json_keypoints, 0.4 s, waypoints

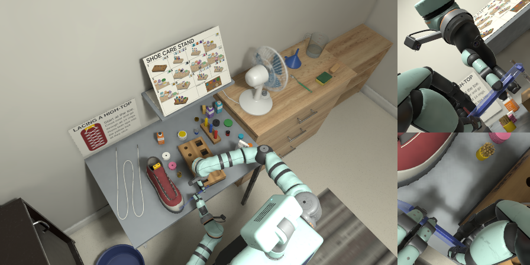R 470 -58 75, -61 7 -79, 77 -19 -61, 4, tips 13 32 104, 18 48 105, 3 49 105. L 469 -9 70, 85 -18 -49, -51 -3 -86, 5, tips 14 -28 104, 18 -46 105, 3 -45 105. Base. Camera 42 364 1505, 42 -36 -83, -62 -78 3
{"right": {"points": [543.4, -65.9, 169.8, 461.2, -55.6, 82.2, 479.7, -60.1, 67.6], "thumb": [13.0, 31.9, 104.1], "index": [17.8, 48.1, 104.9], "middle": [2.9, 49.0, 104.9]}, "left": {"points": [366.7, 13.1, 129.6, 462.5, -9.1, 59.6, 475.1, -8.4, 81.2], "thumb": [13.6, -27.5, 104.0], "index": [18.1, -45.7, 105.0], "middle": [3.0, -44.6, 104.6]}, "base": [0.0, 0.0, 0.000]}

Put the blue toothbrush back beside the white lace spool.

{"right": {"points": [535.4, -56.1, 178.4, 454.5, -46.4, 89.7, 469.9, -50.1, 77.5], "thumb": [15.6, 48.2, 97.8], "index": [17.4, 37.8, 100.4], "middle": [3.4, 42.3, 101.9]}, "left": {"points": [359.2, 23.2, 136.9, 456.2, 1.1, 69.1, 466.3, 1.6, 86.3], "thumb": [14.7, -46.4, 97.1], "index": [17.3, -35.2, 100.8], "middle": [4.3, -36.6, 100.7]}}
